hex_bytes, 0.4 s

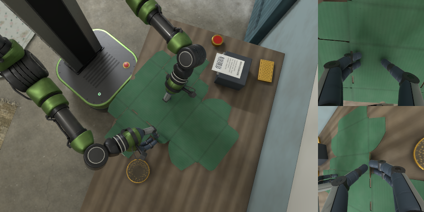R -29 865 54, 60 80 6, -52 45 -73, 7, tips 0 -16 146, 12 4 142, -12 13 146. L 55 910 250, 1 100 0, -65 0 -76, 46, tips 0 32 146, 12 -30 147, -12 -31 147. Base. Camera 929, -1 98 21, 100 1 0

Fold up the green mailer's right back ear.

78F5909387F57E2810EAB80080080080085C82E80080C7FA7FF7FB8008008008009E48008008008007F87F4800800800800800800
